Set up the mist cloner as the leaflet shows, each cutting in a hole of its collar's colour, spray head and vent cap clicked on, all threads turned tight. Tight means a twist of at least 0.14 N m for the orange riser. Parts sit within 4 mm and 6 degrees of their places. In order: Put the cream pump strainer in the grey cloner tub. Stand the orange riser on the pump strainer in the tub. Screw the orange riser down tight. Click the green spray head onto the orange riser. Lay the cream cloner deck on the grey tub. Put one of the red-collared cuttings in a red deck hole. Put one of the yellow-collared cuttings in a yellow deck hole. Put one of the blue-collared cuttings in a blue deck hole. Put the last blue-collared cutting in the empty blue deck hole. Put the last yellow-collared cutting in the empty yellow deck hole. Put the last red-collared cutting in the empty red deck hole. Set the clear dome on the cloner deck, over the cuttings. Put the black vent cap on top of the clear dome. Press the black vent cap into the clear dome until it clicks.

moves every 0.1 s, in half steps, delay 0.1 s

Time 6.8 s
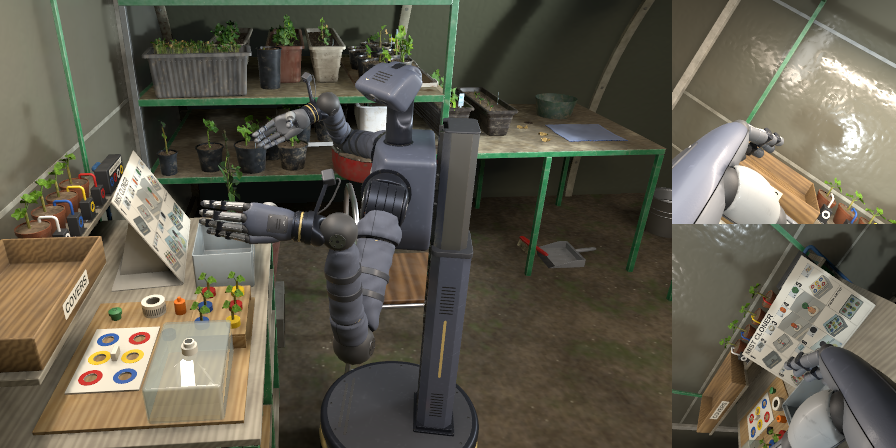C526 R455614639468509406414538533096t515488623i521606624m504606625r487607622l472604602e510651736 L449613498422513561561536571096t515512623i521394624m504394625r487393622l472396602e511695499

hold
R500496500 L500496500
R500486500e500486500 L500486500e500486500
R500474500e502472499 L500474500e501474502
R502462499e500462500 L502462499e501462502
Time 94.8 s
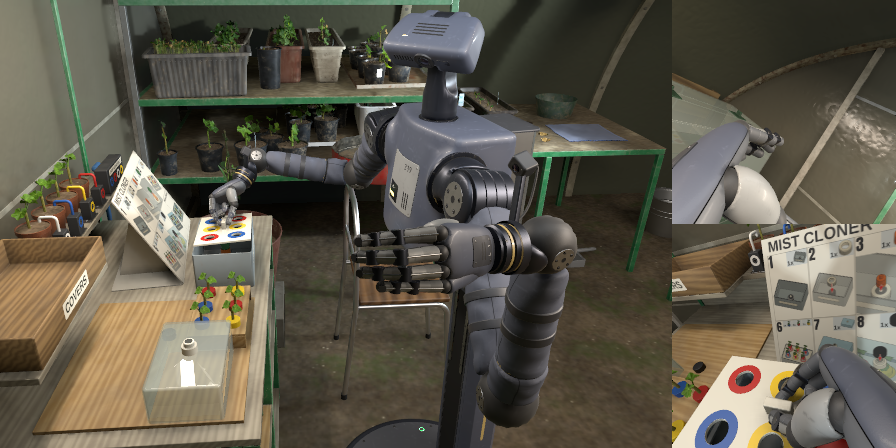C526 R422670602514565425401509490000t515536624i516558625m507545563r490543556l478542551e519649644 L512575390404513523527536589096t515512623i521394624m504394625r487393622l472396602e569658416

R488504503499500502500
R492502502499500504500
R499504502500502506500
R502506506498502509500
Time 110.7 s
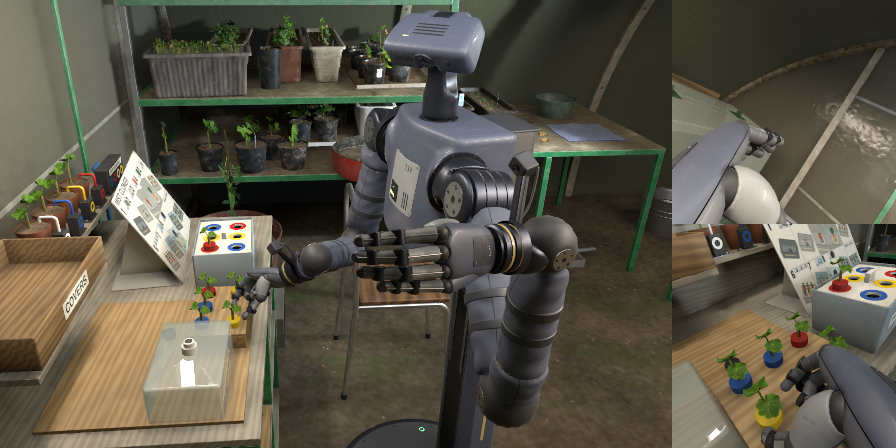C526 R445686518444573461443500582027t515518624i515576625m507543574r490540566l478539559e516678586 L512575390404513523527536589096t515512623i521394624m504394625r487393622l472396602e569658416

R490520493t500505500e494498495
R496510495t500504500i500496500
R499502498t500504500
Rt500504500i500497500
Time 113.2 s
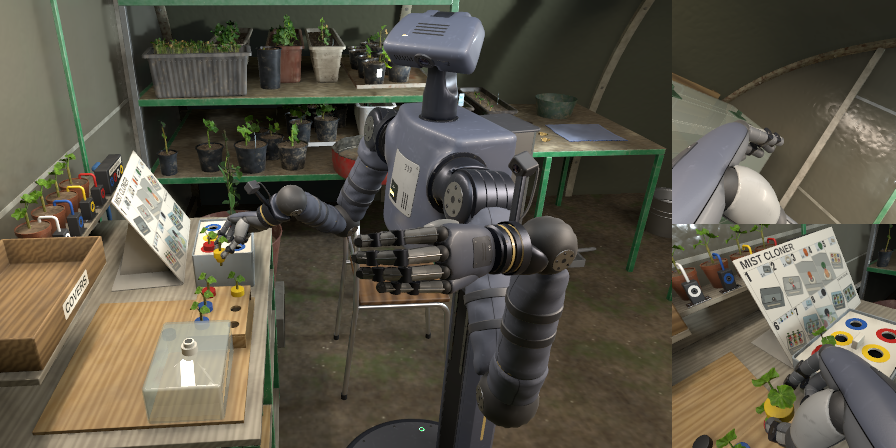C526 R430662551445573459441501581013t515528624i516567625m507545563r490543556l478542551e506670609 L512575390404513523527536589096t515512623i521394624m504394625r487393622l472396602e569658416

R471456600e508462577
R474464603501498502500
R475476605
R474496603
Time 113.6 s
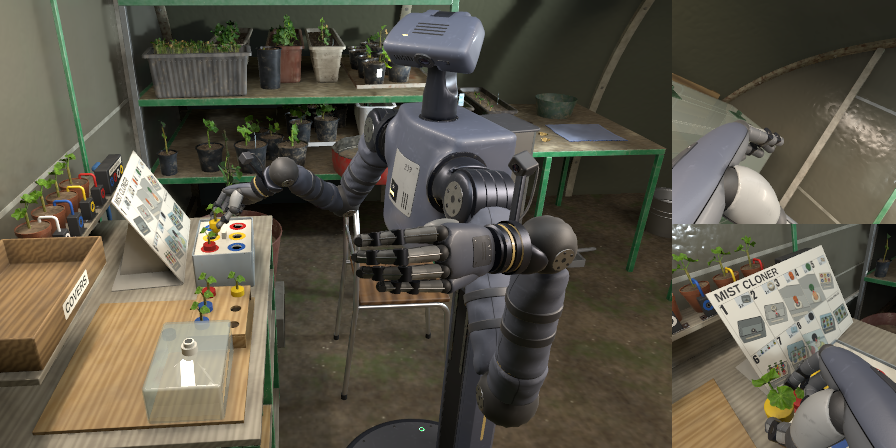C526 R424653573446573458440501580012t516528624i515566625m507545563r490543556l478542551e508662626 L512575390404513523527536589096t515512623i521394624m504394625r487393622l472396602e569657416

R473518600500500500500
R469544586e552482537
R466564568e542492521
R472560546e526502505
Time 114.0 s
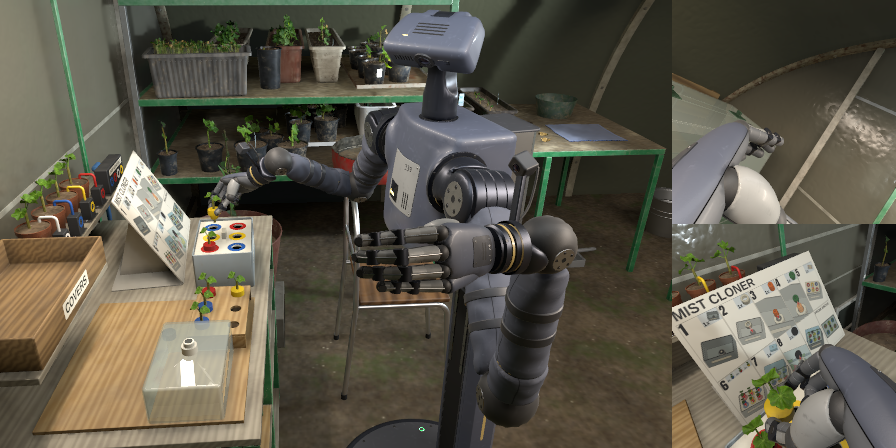C526 R418657594446573458439501579012t516528624i515566624m507545563r490543556l478542551e519656637 L512575390404513523527536589096t515512623i521394624m504394625r487393622l472396602e569658416

R480544525
R490524509
hold
hold
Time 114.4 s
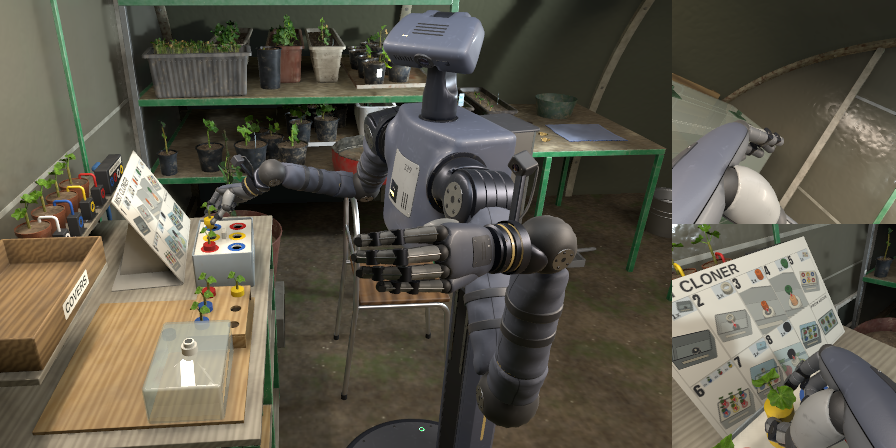C526 R413666601446573458439501580012t516528624i515566624m507545563r490543556l478542551e523656638 L512575390404513523527536589096t515512623i521394624m504394625r487393622l472396602e569658416

hold
R499506498
R499516498499500498500
R501526498
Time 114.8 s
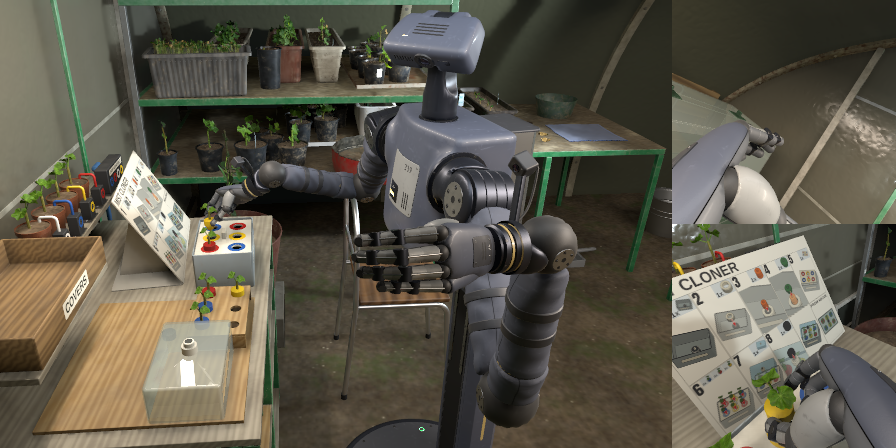C526 R413668601446573458440501580012t516528624i515566624m507545563r490543556l478542551e523657637 L512575390404513523527536589096t515512623i521394624m504394625r487393622l472396602e569658416

R501532498
R501534498502498499500
R500532500
R500526500500500500500
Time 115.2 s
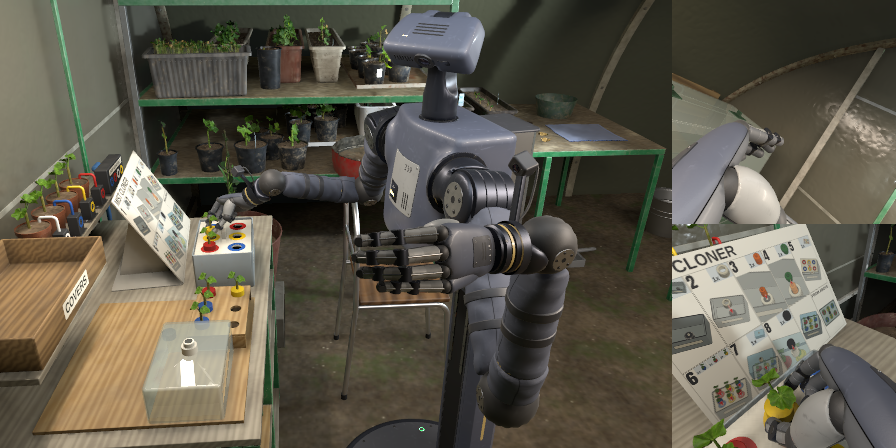C526 R414674600447574458439501579012t516528624i515566624m507545563r490543556l478542551e525659636 L512575390404513523527536589096t515512623i521394624m504394625r487393622l472396602e569658416

R500516500
R500508500
hold
Rt499511497
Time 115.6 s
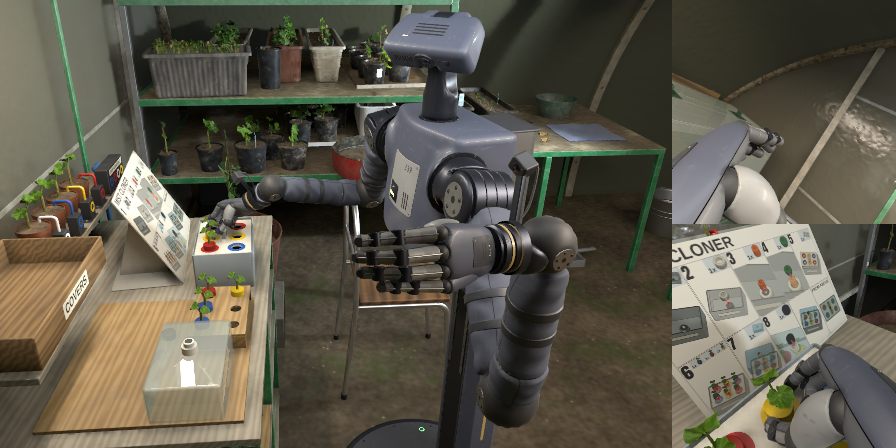C526 R414677600447574458439501579012t516528624i515566624m507545563r490543556l478542551e526660634 L512575390404513523527536589096t515512623i521394624m504394625r487393622l472396602e569658416

hold
Rt499508498i501493499
Rt500502500i500497500
Rt500499500i500501500
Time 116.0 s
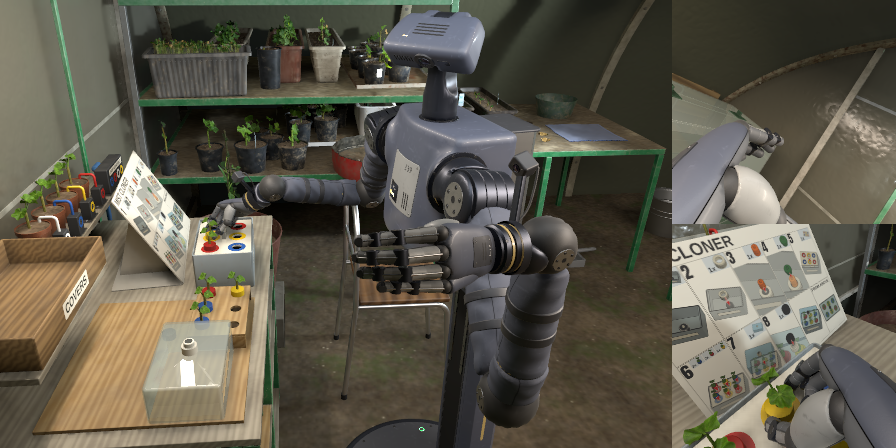C526 R414677600447574458439501579012t516528624i515567625m507545563r490543556l478542551e526660634 L512575390404513523527536589096t515512623i521394624m504394625r487393622l472396602e569658416

Rt500498500i500502500
R500500500t500497500i500503500
R500490500t500496500i500503500
R502476501t499491500i500507500m500499505r500498503l500498504e493488512
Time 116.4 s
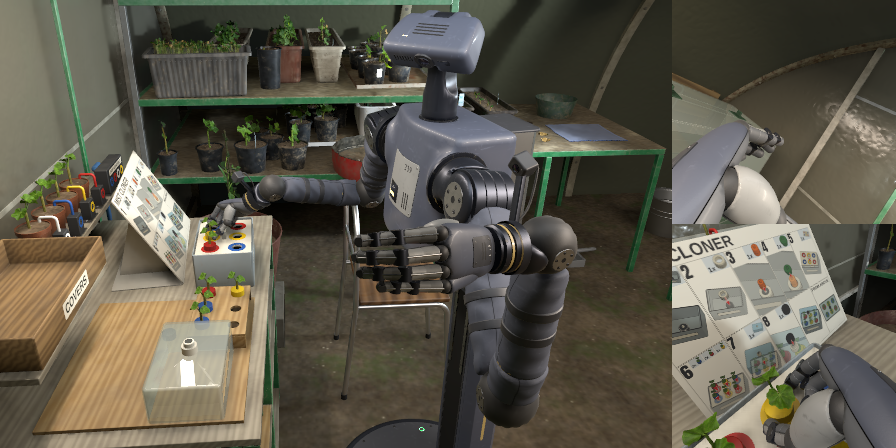C526 R414677600447574458439501579016t517526624i515569625m507545563r490543556l478542551e526660634 L512575390404513523527536589096t515512623i521394624m504394625r487393622l472396602e569658416

R510454505i500505500m500498507r500499503l500499503e494478523
R520440511500498500500t499495500m500499508r500498506l501498506
R531434514499492498500t499499500i500501500m500500506r500500504l501499504
R541438511501482498500m500501504r500500503l500500503
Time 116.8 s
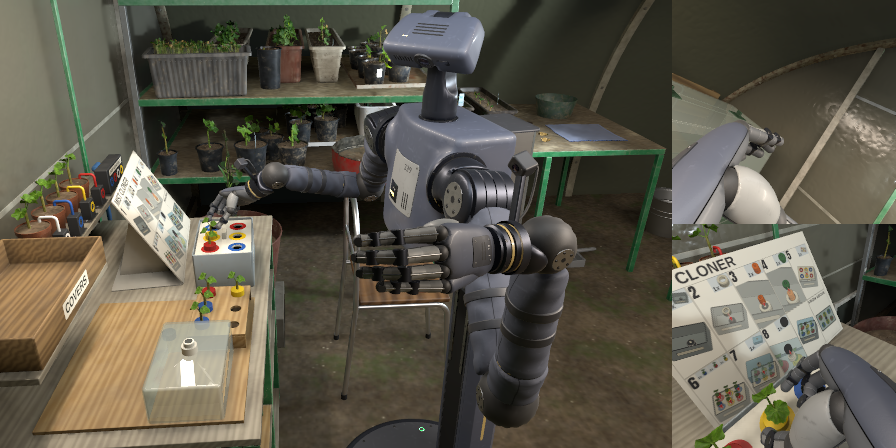C526 R417667602448574457438501579027t516517624i515575625m507543571r490541561l478539556e526656638 L512575390404513523527536589096t515512623i521394624m504394625r487393622l472396602e569657416

R538448493503472497500r500500502l500500502
R526458474503466497500r500500502
R512470457503464497500m499500501
R503482445504464499500r500499501l501500501e476462524
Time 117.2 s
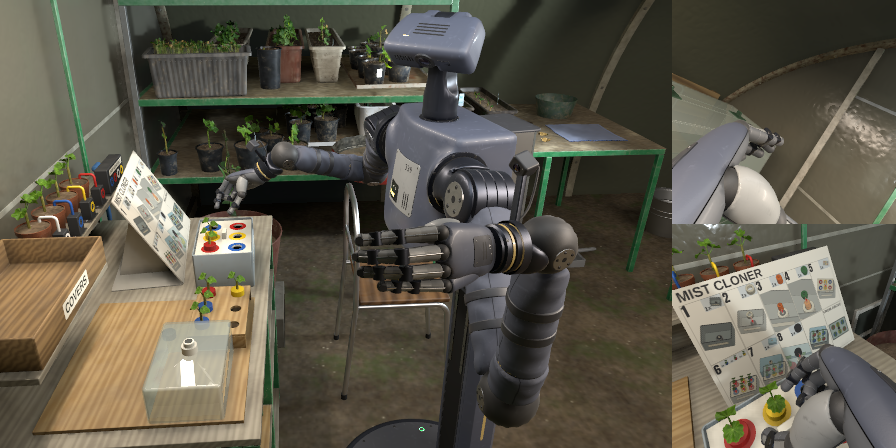C526 R424656599459576449423501564027t515517624i515576625m507544573r490542564l478539559e529647647 L512575390404513523527536589096t515512623i521394624m504394625r487393622l472396602e569658416

R497492438504464499500r500499501e466462520
R494498437503464497500e457464517
R494504437503464497500r500499501e456468513
R492508438502464499500
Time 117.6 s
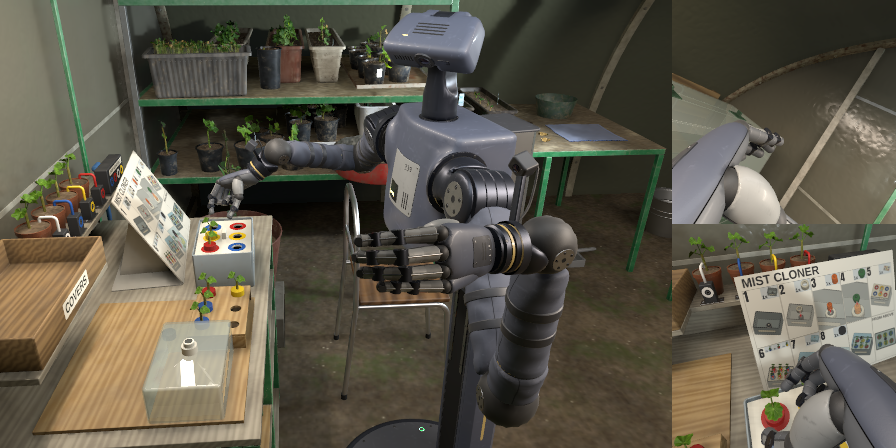C526 R424655585475578443409501541027t515517624i515576625m506544574r490541565l479539560e522639651 L512575390404513523527536589096t515512623i521394624m504394625r487393622l472396602e569658416

R490510438502464499500
R490512438504464499500
R492516438504464501500
R492518438504464501500
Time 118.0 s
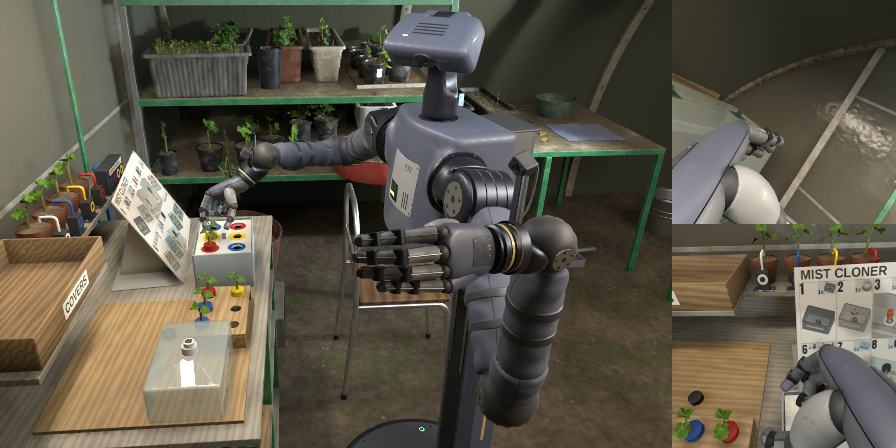C526 R423658571492580440401501515027t515517624i515576625m506544574r490540566l479539560e511634651 L512575390404513523527536589096t515512623i521394624m504394625r487393622l472396602e569657416

R490520438504464499500
R490522438504464501500
R491526440502464501500
R493528440502464501500
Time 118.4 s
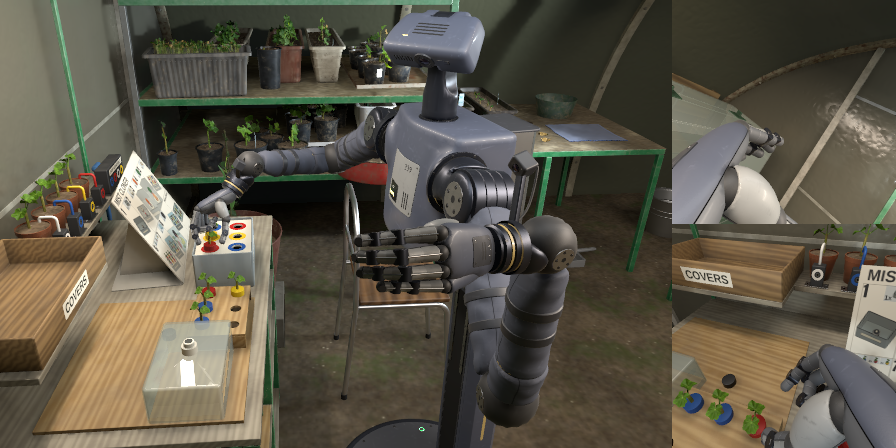C526 R421663558508582443401501488027t515517624i515576625m506544574r490540566l479539560e500637645 L512575390404513523527536589096t515512623i521394624m504394625r487393622l472396602e569657416

R491530442504464501500
R492532444505464503500
R493534446503464503500
R493538448503464503500
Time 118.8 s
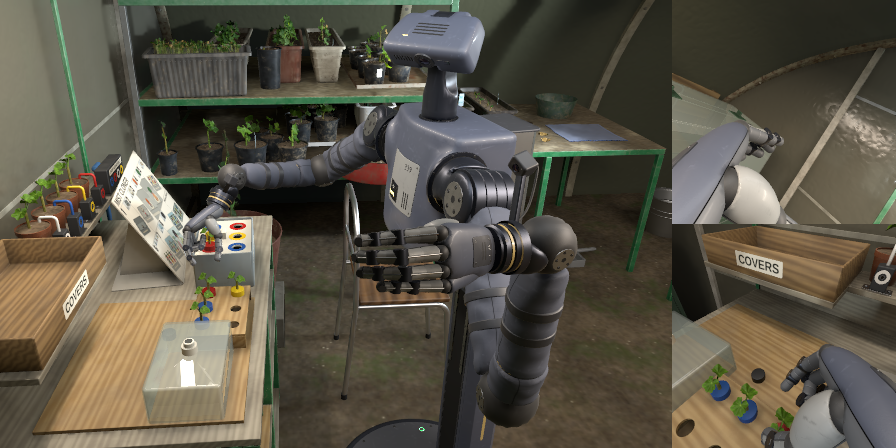C526 R420669546522584450408501461027t515517624i515576625m506544574r490540566l479539560e491643635 L512575390404513523527536589096t515512623i521394624m504394625r487393622l472396602e569657416

R490542453503464503500
R492544459503466503500
R494536471502474501500
R497524482502484501500
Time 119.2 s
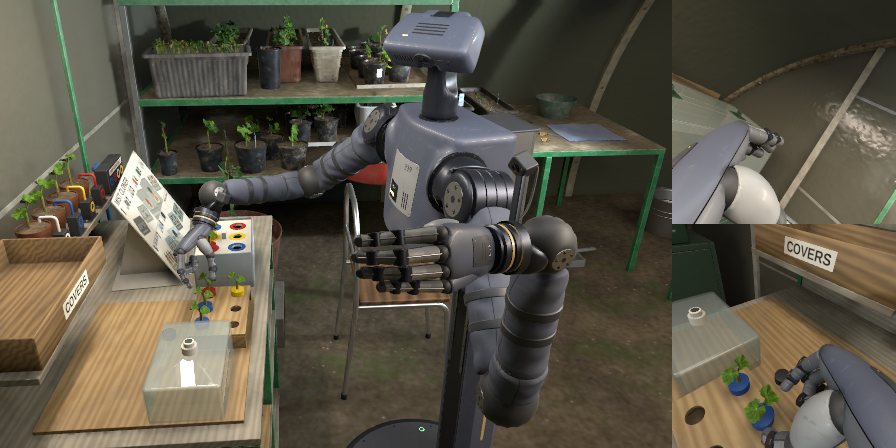C526 R419677537531585457419500441027t515517624i515576625m506544574r490540566l479539560e483648623 L512575390404513523527536589096t515512623i521394624m504394625r487393622l472396602e569657416

R498510492
R499502498501498502500
hold
hold
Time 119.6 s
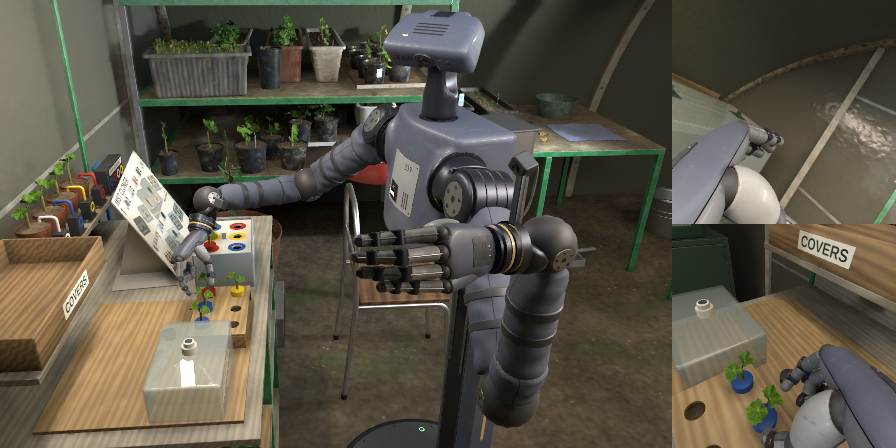C526 R418681535534586461424500435027t515517624i515576625m506544574r490540566l479539560e481649620 L512575390404513523527536589096t515512623i521394624m504394625r487393622l472396602e569657416

R503512497
R507524494
R511538488
R513544486500502500500t500504500i500496500
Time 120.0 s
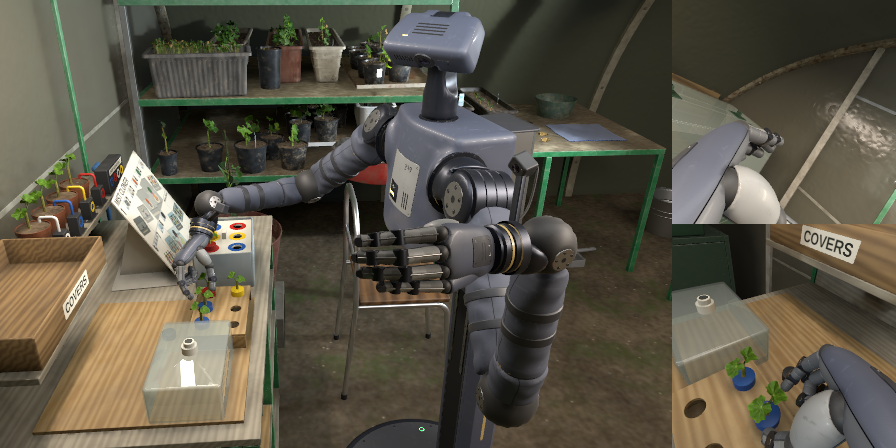C526 R419684534534586461424500435027t515517624i515576625m506544574r490540566l479539560e482650619 L512575390404513523527536589096t515512623i521394624m504394625r487393622l472396602e569658416

R511536488t500505500
R508522491t500505500i500496500
Rt500504500i500496500
Rt500504500i500496500
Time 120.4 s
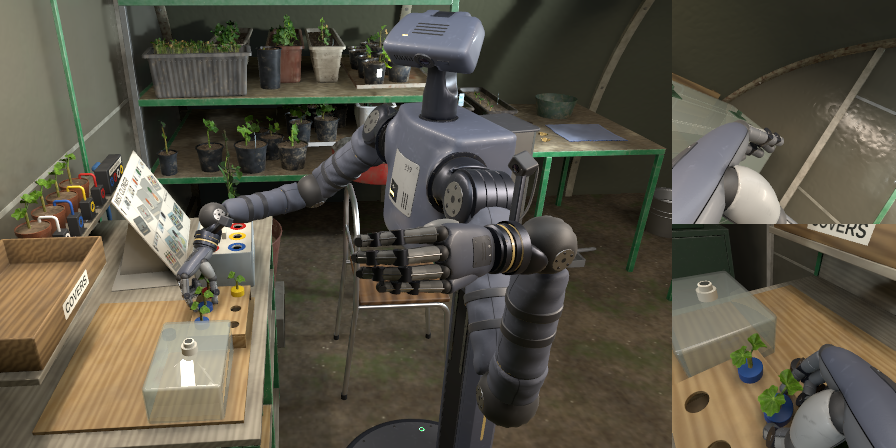C526 R421691531534586461424500435020t515522624i515572625m506543574r490540566l479539560e484653618 L512575390404513523527536589096t515512623i521394624m504394625r487393622l472396602e569657416

Rt500504500i500496500
Rt500499500i499500500
R500500500t500503499i500496499r500500499
Rt500508498i501492498m501500497r500500497l500500498
Rt501511498i502489498
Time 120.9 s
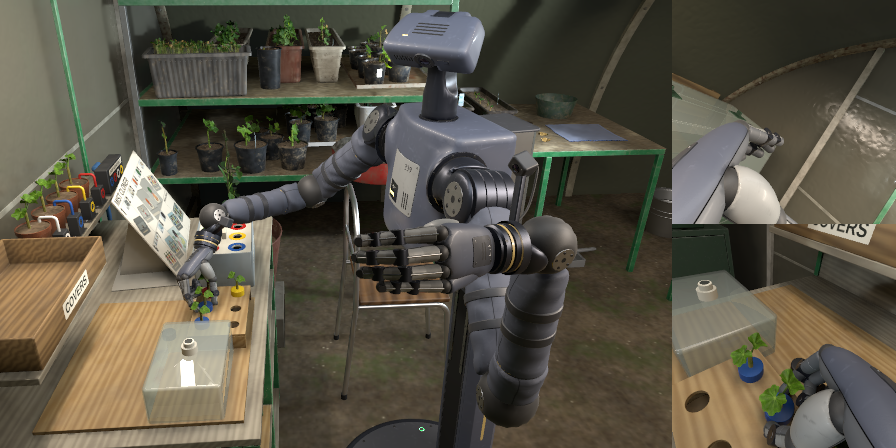C526 R421691531533586461424500435018t515524624i515570625m506543574r490540566l479539560e484653618 L512575390404513523527536589096t515512623i521394624m504394625r487393622l472396602e569657416

Rt501510498i501490498m500500497r500500497l501500497
Rt501510498i501490498m500500497r500500497
Rt501511498i501490498m500500497r500500497l501501497
R500498500i501490498m500500497r500500497
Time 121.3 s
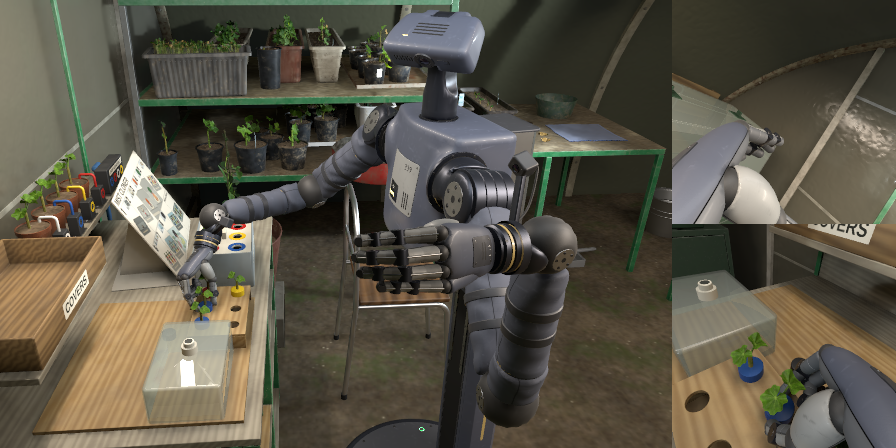C526 R421691531533586461424500435015t515526624i515568625m506544570r490540562l479539556e484653618 L512575390404513523527536589096t515512623i521394624m504394625r487393622l472396602e569657416

R500488500m500500497r500500497l500500498
R499472502m500500497r500501497l500500498
R498452507
R498434513m500500497l500501498
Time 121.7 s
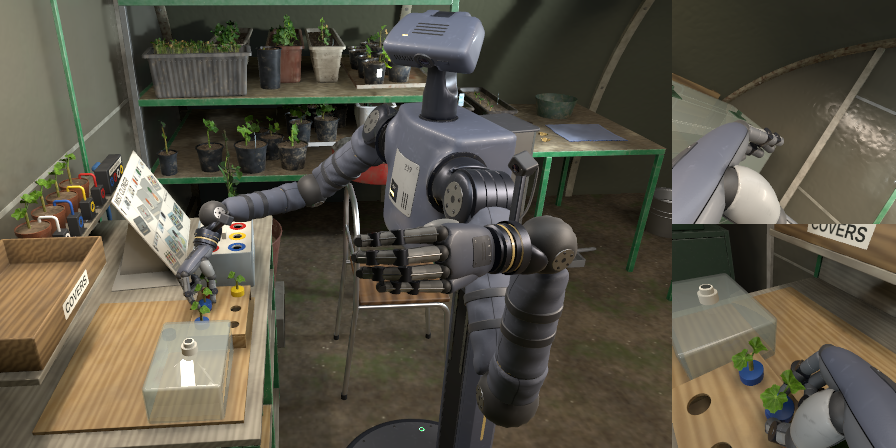C526 R421688531533586461424500435013t515527624i515568625m507544566r490540559l479540553e484652618 L512575390404513523527536589096t515512623i521394624m504394625r487393622l472396602e569657416

R496422528
R492416550m500501498r499501499l500501499
R491420569499498498500
R493426581t501511497i501489497r500501499l500501499
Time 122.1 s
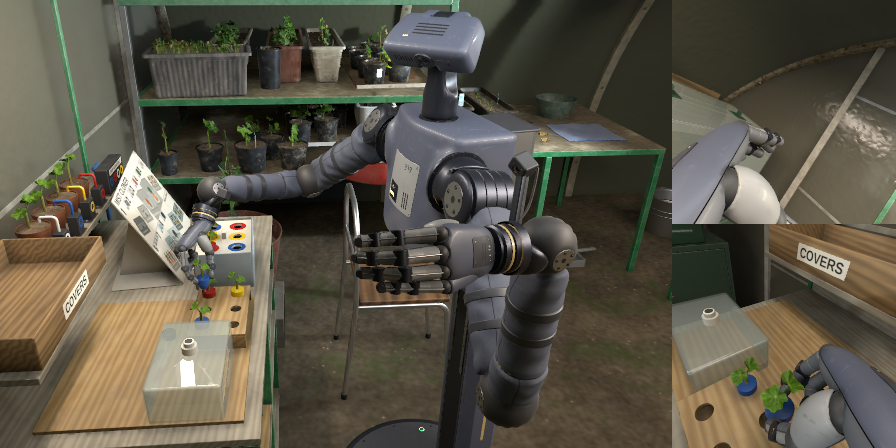C526 R420672538533586461424500435013t515528624i515567625m507544563r490541557l478541552e482646624 L512575389404513523527536589096t515512623i521394624m504394625r487393622l472396602e569658416

R495438591500498500500
R495448597500498500500
R497458603499496498500t501510498r500501499
R498464607
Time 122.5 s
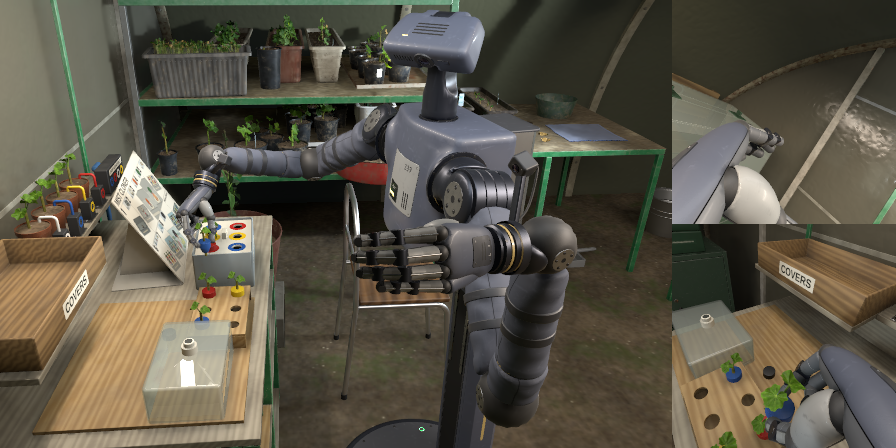C526 R419658557534586461424500435012t516528624i515567625m507545563r490542556l478542551e485637635 L512575390404513523527536589096t515512623i521394624m504394625r487393622l472396602e569658416

R496472607500498500500
R495478610500498500500
R493486610
R490496609
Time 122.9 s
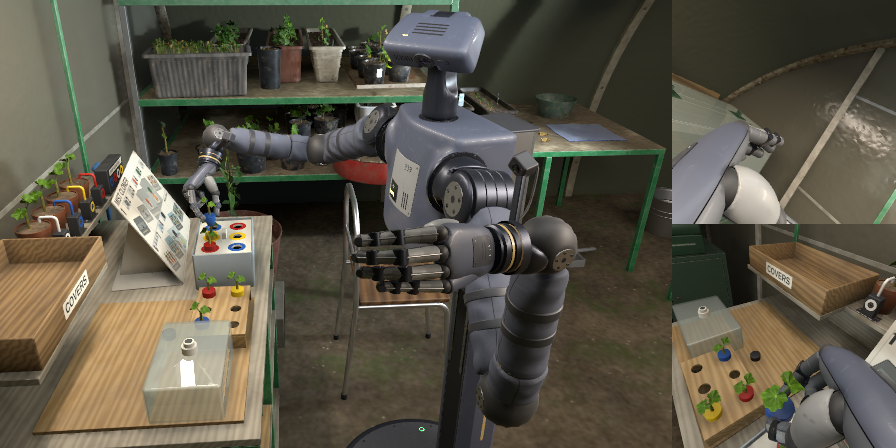C526 R418652581534586461426500433012t515528624i515567625m507545563r490543556l478542551e491629644 L512575390404513523527536589096t515512623i521394624m504394625r487393622l472396602e569658416

R485514604502498499500
R479530600
R474550591500496500500
R473562579
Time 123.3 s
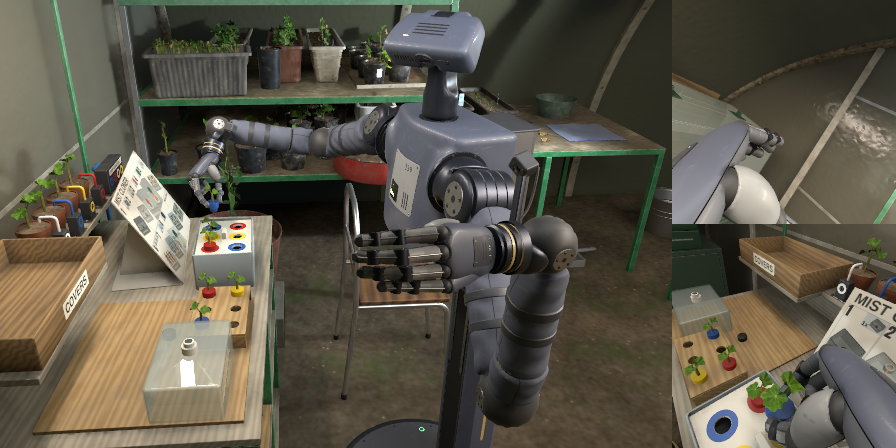C526 R415654604535586462426500433012t515528624i515567625m507545563r490543556l478542551e492626646 L512575390404513523527536589096t515512623i521394624m504394625r487393622l472396602e569657416

R478556554
R486538531
R494520514
hold
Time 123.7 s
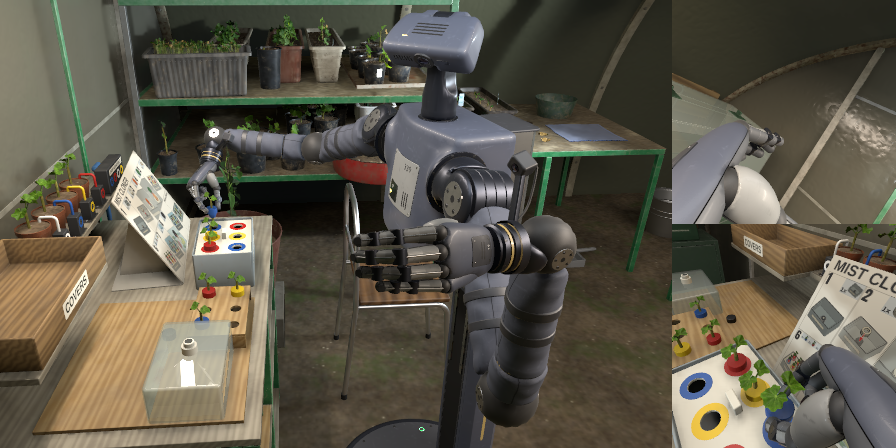C526 R411665617535585462427499432012t515528624i515567625m507545563r490543556l478542551e487629642 L512575390404513523527536589096t515512623i521394624m504394625r487393622l472396602e569657416

R500498500502500499500
hold
hold
R500508500
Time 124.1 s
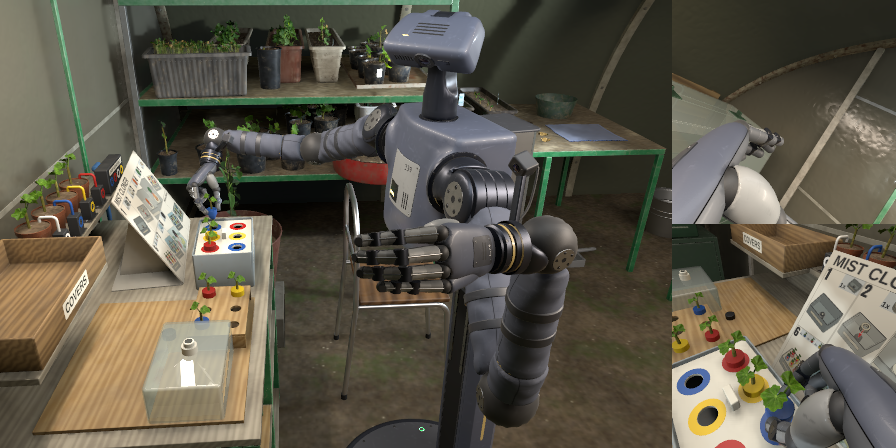C526 R410666617536585462427500432012t516528624i515567625m507545563r490543556l478542551e486629641 L512575390404513523527536589096t515512623i521394624m504394625r487393622l472396602e569657416

R500518500
R500528500
R498534501502498499500
R498536499
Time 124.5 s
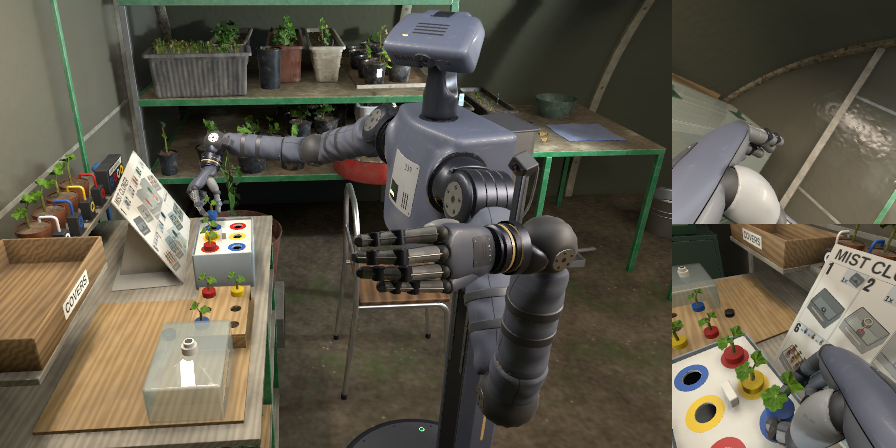C526 R410669617536586462427500432012t515528624i515567625m507545563r490543556l478542551e486630640 L512575390404513523527536589096t515512623i521394624m504394625r487393622l472396602e569657416

R499532498501500502500
R500526500t500510497
R500516500
R500508500
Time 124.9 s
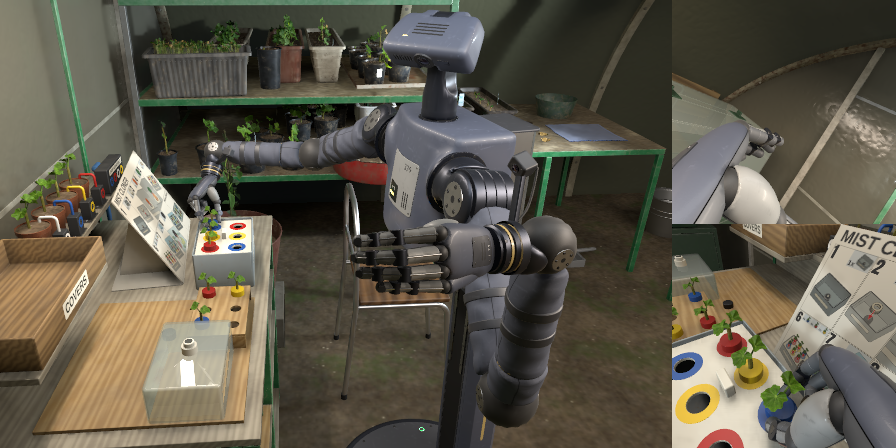C526 R410676617535586463427500431012t515528624i515567625m507545563r490543556l478542551e485632638 L512575390404513523527536589096t515512623i521394624m504394625r487393622l472396602e569657416

hold
hold
hold
Rt500508498i501492498
Rt500503500i501497500
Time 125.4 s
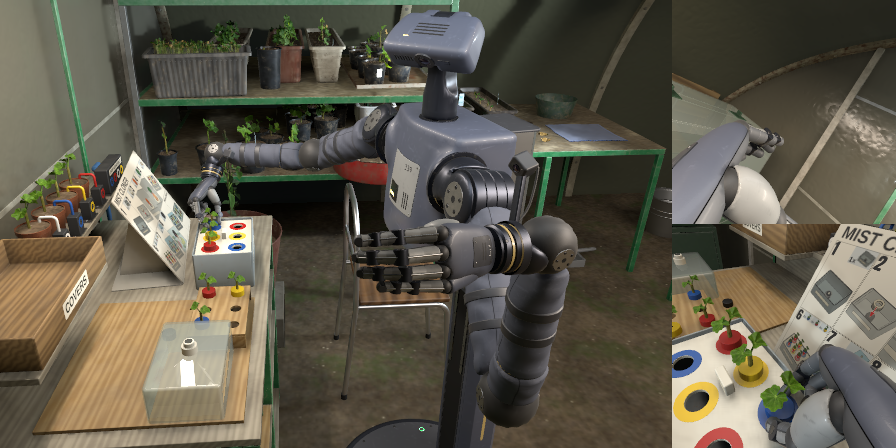C526 R410677617535586463427500431012t515528624i515566625m507545563r490543556l478542551e485632638 L512575390404513523527536589096t515512623i521394624m504394625r487393622l472396602e569657416

Rt500499500i500501500
R501498502t500498500i500502500
R497490503t500497500i500503500
R492478507t500496500i500504500
